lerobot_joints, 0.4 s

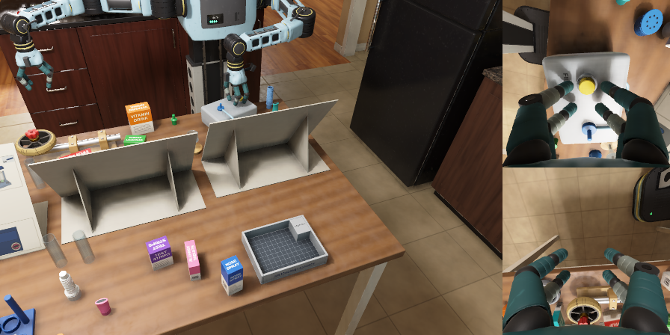R joints 88 119 -89 68 -89 89 46, 128 -747 1023, 0 0 -100, 13 99 0, 50, tips 19 -33 131, 19 33 131, -19 33 131, -19 -33 131. L joints 83 7 -94 93 -98 86 98, 392 -58 958, 1 2 -100, 98 19 2, 36, tips 19 27 131, 19 -25 131, -19 -21 130, -19 21 130. Torso joints 756. Base. Camera 1576 -543 1731, -68 32 -66, 40 91 3
{"right_j1.pos": 87.8, "right_j2.pos": 119.5, "right_j3.pos": -89.4, "right_j4.pos": 67.8, "right_j5.pos": -88.6, "right_j6.pos": 89.2, "right_j7.pos": 45.7, "right_grip.pos": 45, "right_thumb_x.pos": 18.6, "right_thumb_y.pos": -33.1, "right_thumb_z.pos": 130.8, "right_index_x.pos": 18.6, "right_index_y.pos": 33.0, "right_index_z.pos": 131.1, "right_middle_x.pos": -18.6, "right_middle_y.pos": 33.0, "right_middle_z.pos": 131.1, "right_ring_x.pos": -18.6, "right_ring_y.pos": -33.0, "right_ring_z.pos": 131.1, "left_j1.pos": 83.0, "left_j2.pos": 6.7, "left_j3.pos": -94.4, "left_j4.pos": 93.0, "left_j5.pos": -98.1, "left_j6.pos": 86.3, "left_j7.pos": 97.8, "left_grip.pos": 33, "left_thumb_x.pos": 18.5, "left_thumb_y.pos": 27.3, "left_thumb_z.pos": 130.9, "left_index_x.pos": 18.6, "left_index_y.pos": -25.3, "left_index_z.pos": 130.7, "left_middle_x.pos": -18.6, "left_middle_y.pos": -21.5, "left_middle_z.pos": 130.1, "left_ring_x.pos": -18.6, "left_ring_y.pos": 21.3, "left_ring_z.pos": 130.1, "t1.pos": 755.6, "forward.pos": 0.0, "left.pos": 0.0, "turn_left.pos": 0.0}

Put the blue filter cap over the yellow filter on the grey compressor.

{"right_j1.pos": 87.8, "right_j2.pos": 119.5, "right_j3.pos": -89.4, "right_j4.pos": 67.8, "right_j5.pos": -88.6, "right_j6.pos": 89.2, "right_j7.pos": 45.7, "right_grip.pos": 45, "right_thumb_x.pos": 18.6, "right_thumb_y.pos": -33.3, "right_thumb_z.pos": 130.8, "right_index_x.pos": 18.6, "right_index_y.pos": 33.3, "right_index_z.pos": 131.1, "right_middle_x.pos": -18.6, "right_middle_y.pos": 33.3, "right_middle_z.pos": 131.1, "right_ring_x.pos": -18.6, "right_ring_y.pos": -33.3, "right_ring_z.pos": 131.1, "left_j1.pos": 84.0, "left_j2.pos": 6.7, "left_j3.pos": -93.4, "left_j4.pos": 93.4, "left_j5.pos": -97.1, "left_j6.pos": 87.4, "left_j7.pos": 97.9, "left_grip.pos": 40, "left_thumb_x.pos": 18.5, "left_thumb_y.pos": 33.4, "left_thumb_z.pos": 130.9, "left_index_x.pos": 18.6, "left_index_y.pos": -33.2, "left_index_z.pos": 130.7, "left_middle_x.pos": -18.6, "left_middle_y.pos": -32.6, "left_middle_z.pos": 131.0, "left_ring_x.pos": -18.6, "left_ring_y.pos": 32.7, "left_ring_z.pos": 131.1, "t1.pos": 755.7, "forward.pos": 0.0, "left.pos": 0.1, "turn_left.pos": 0.0}
